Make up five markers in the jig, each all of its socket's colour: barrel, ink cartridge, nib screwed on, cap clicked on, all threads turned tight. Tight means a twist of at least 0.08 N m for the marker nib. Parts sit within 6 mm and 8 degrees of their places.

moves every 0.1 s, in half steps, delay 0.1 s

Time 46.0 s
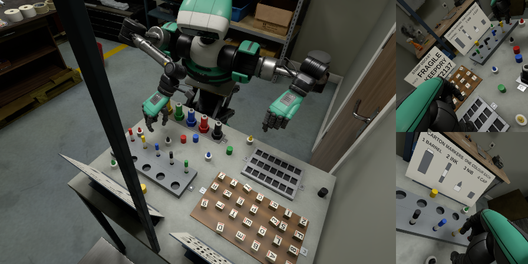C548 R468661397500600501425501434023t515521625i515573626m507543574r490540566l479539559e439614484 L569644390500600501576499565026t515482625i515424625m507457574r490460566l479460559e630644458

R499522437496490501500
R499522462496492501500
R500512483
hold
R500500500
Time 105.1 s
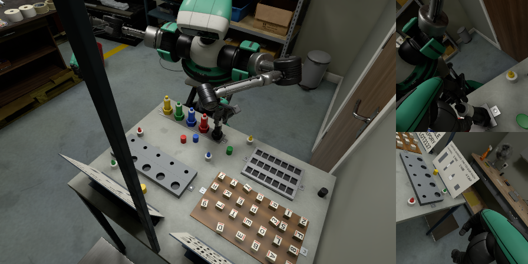C548 R399642448501600500501500400017t515524624i515569625m506543574r490540566l478539560e396633546 L528668418501600501460501408026t516474624i524433625m507433625r490457556l478459551e587616433

L500498500498406501500t500505500r500501504l501503503
L502498499501396502500t500503500r501503505l501502505e577544513
L502498499501392502500r500501506
L503500501501390502500e588548532
L501498502500392500500r500499503l500500502
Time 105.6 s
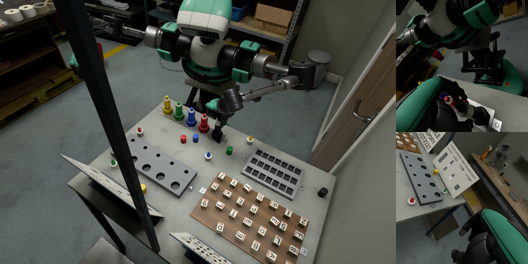C548 R399642447501600500501500400017t515524624i515569625m506543574r490540566l478539560e396633546 L528668417501600501550500413036t516479624i524428625m507428625r490460563l479461557e606625438

L501498502500392500500r500500502
L501498502499392503500r500500502l500500502
L501498502499392503500
L500498500500392500500e554552544
L498498501500390500500l501500501
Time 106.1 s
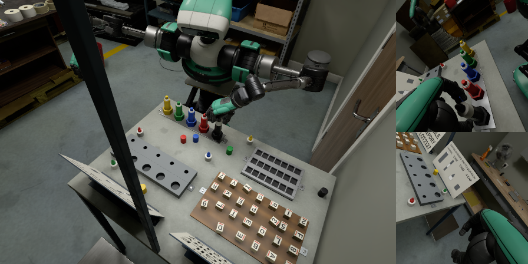C548 R399642448501600500501500400017t515524624i515569625m506543574r490540566l478539560e396633546 L528668418501600501600499494036t516479624i524428625m507428625r490460566l478461559e624637450

L498500501500390500500
L499498503500392500500
L501498502500392500500
L500498500498390501500
L499500498500390500500
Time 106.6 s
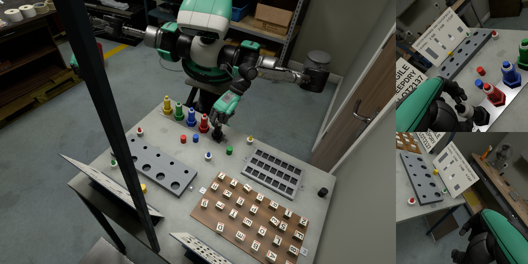C548 R399642448501600500501500400017t515524624i515569625m506543574r490540566l478539560e396633546 L528667418500600501559499580036t516479624i524428625m507428625r490460566l479461560e625637452

R500500500 L499500498500390500500
L500500500499390498500
L500500500501390497500e404416452
L498500501501390497500e398412464
L500498500501390497500
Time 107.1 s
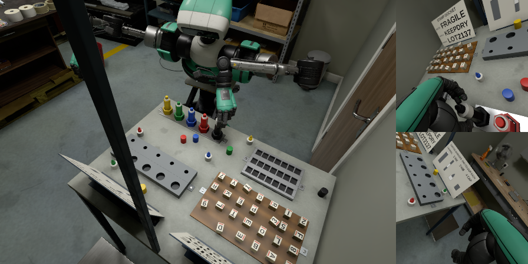C548 R399642447501600500501500400017t515524624i515569625m506543574r490540566l478539560e396633546 L528667418499600500465499594036t516479624i524428625m507428625r490460566l479461560e605618440

L500500500501390497500e405448477
L500500500501394497500e414450491
L502500499501404497500e430456500
L503498501501426497500e450464508
L501498502500462500500
